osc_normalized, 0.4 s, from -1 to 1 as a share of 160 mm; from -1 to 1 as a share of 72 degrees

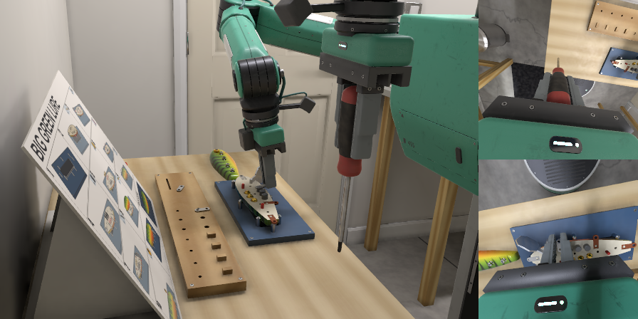R 450 -88 33, -17 1 -99, -1 100 1, 9. L 486 277 230, -1 0 -100, 0 -100 0, 29. Base. Camera 747 725 387, -26 -90 -34, -96 27 3

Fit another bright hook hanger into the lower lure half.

[0.000, -0.003, -0.011, -0.002, -0.016, 0.000, 0.88, 0.000, 0.000, 0.000, 0.000, 0.000, 0.000, 0.66, 0.000, 0.000, 0.000]
